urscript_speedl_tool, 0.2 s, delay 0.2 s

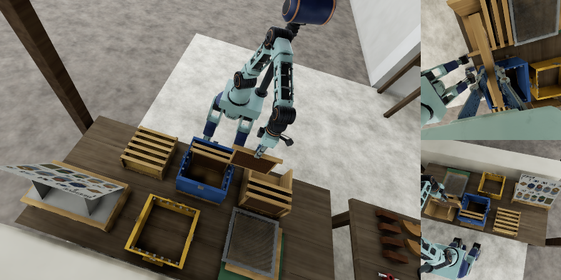R 357 824 488, 1 100 0, -28 0 -96, 21. Base. Camera 1228, 12 83 54, 99 -15 0

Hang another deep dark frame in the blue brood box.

speedl(in_tool([-0.236, 0.023, 0.003, 0.00, 0.00, 0.00]), a=5)
rq_move(254)
set_base([0.000, 0.000, 0.00])
